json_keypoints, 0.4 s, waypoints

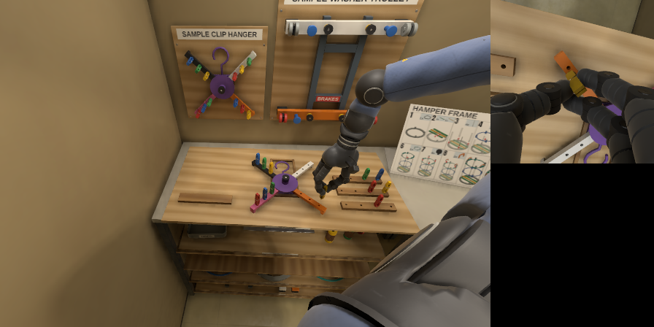R 442 -586 945, 0 18 -98, 46 87 16, 0, tips 0 -10 174, 15 14 178, -15 -1 173. Base. Head -32 41. Camera 137 -67 1544, 63 -39 -67, -53 -85 -1
{"arm": {"points": [441.0, -607.0, 1062.7, 437.0, -594.4, 943.1, 446.1, -576.9, 946.3], "thumb": [0.0, -9.5, 174.0], "index": [15.2, 14.1, 178.0], "middle": [-15.2, -0.7, 173.1]}, "base": [0.0, 0.0, 0.000], "head": [-0.562, 0.720]}

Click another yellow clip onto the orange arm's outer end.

{"arm": {"points": [440.4, -606.5, 1054.1, 436.5, -593.5, 934.4, 445.8, -576.1, 937.7], "thumb": [0.0, 15.4, 160.1], "index": [15.2, -15.9, 162.9], "middle": [-15.2, -14.1, 165.7]}}
